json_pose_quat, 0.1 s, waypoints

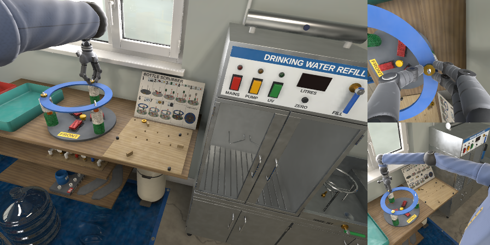R 1009 -102 215, -1 0 -100, 90 -44 -1, 19, tips 0 -23 176, 15 19 177, -15 18 178. Base. Camera -155 -596 760, 82 -8 -57, -1 -99 11
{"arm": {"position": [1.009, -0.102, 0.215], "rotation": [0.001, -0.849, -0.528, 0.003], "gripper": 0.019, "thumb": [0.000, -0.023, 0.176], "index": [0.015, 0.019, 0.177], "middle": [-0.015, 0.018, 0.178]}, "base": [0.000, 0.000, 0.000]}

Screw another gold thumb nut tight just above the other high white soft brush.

{"arm": {"position": [1.010, -0.100, 0.216], "rotation": [0.001, -0.849, -0.528, 0.001], "gripper": 0.021, "thumb": [0.000, -0.025, 0.176], "index": [0.015, 0.021, 0.177], "middle": [-0.015, 0.019, 0.178]}, "base": [0.000, 0.000, 0.001]}
